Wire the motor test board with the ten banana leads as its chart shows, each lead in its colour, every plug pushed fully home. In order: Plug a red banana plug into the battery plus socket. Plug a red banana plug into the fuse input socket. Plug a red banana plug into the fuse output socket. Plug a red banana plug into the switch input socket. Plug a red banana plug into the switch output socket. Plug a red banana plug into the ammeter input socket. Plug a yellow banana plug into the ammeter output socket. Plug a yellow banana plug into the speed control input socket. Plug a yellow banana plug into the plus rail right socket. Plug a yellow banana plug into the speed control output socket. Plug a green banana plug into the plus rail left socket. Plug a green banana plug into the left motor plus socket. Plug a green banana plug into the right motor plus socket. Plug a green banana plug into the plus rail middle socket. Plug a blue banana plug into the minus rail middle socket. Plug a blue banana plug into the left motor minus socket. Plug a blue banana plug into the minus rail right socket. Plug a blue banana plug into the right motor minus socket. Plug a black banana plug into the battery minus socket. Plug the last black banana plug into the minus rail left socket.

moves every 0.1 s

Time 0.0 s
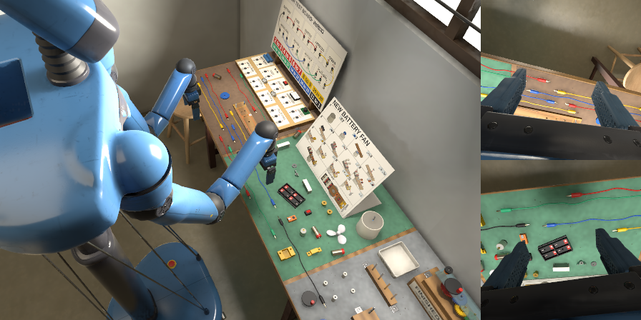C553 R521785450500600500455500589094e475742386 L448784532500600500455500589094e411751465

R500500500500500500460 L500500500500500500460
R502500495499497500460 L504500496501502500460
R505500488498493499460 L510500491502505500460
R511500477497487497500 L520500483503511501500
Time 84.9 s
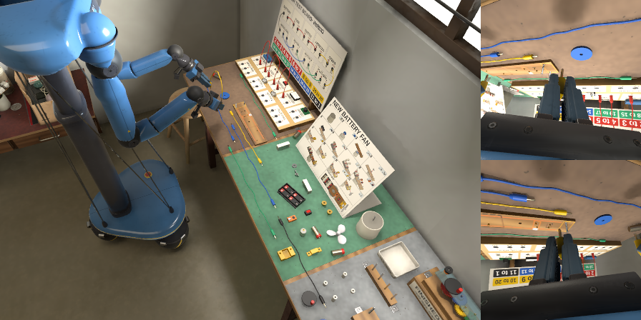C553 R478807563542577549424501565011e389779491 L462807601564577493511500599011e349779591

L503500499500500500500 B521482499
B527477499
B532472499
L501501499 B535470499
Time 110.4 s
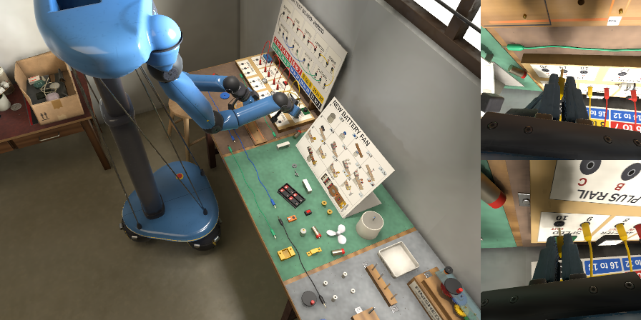C553 R570820564546577544431500572011e471771504 L528815563564577507489500599011e415777584

hold
R499500500
hold
R500502500
R500504501
R500505501
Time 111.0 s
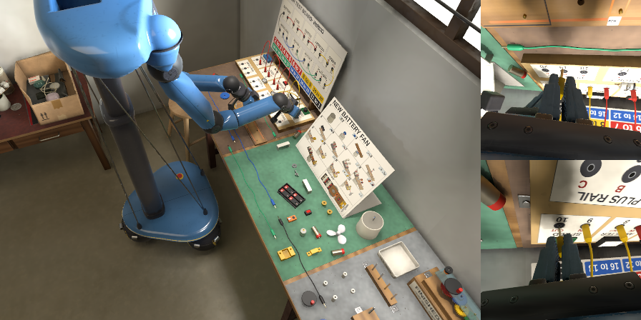C553 R570821564546577544431500572011e471771504 L528815563564577507489500599011e415777584

R500506500
R500507499
R499507499
R499505499
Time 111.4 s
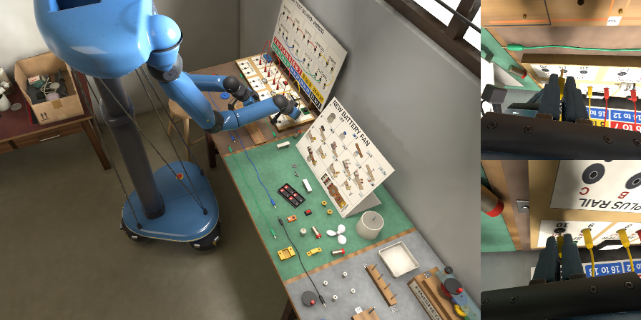C553 R570823565547576545431500572011e471771504 L528815563564577507489500599011e415777584

hold
hold
R499508499
R498512499498500502500
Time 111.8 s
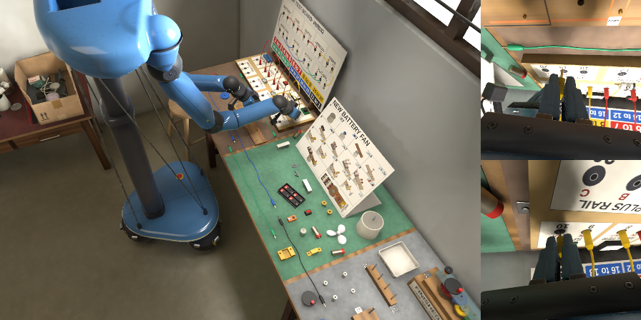C553 R570824565547576545431500572011e471771504 L528815563564577507489500599011e415777584

R498514498
R497516498498500502500
R497516498
hold
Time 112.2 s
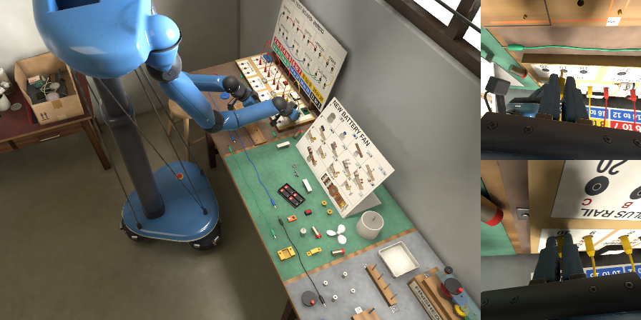C553 R570826565547576545431500572011e471771504 L528814563564576507489500599011e415777584

hold
R498506499
R499502500499500501511
R499501500
hold
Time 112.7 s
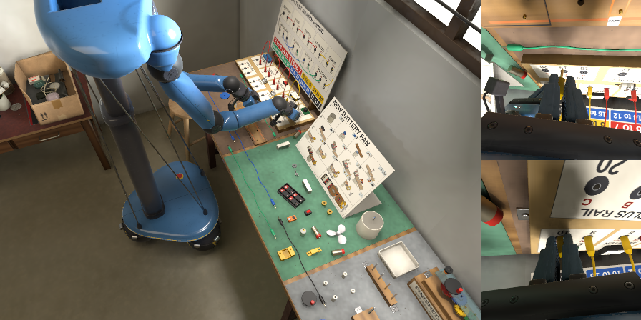C553 R570826565547576545431500572011e471772504 L528815563564577507489500599011e415777584

hold
hold
R501499500
R500499500
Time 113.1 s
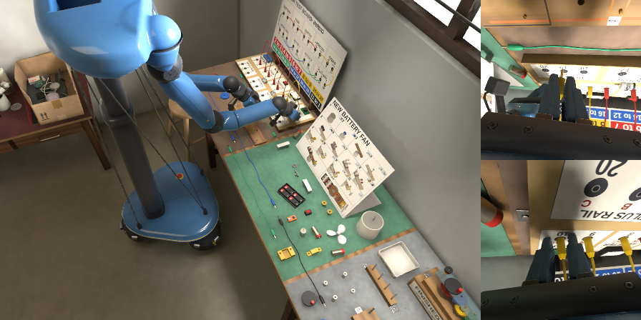C553 R570826565547577544431500572022e471771504 L528814563564577507489500599011e415777584

R498496498
R494491494
R490485489
R486482483
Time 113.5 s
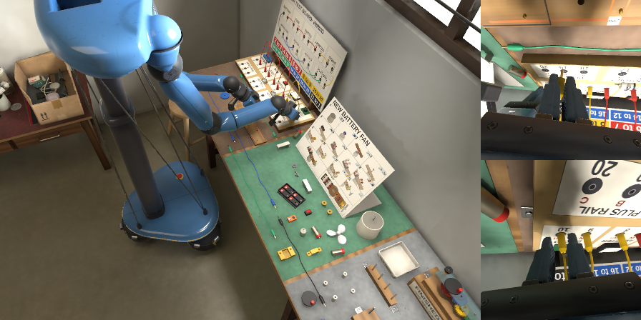C553 R569823563547577544431500572022e468773502 L528815563564577507489500599011e415777584

R483482474
R481484466
R480487460 L504500498
R479488456 L509500497
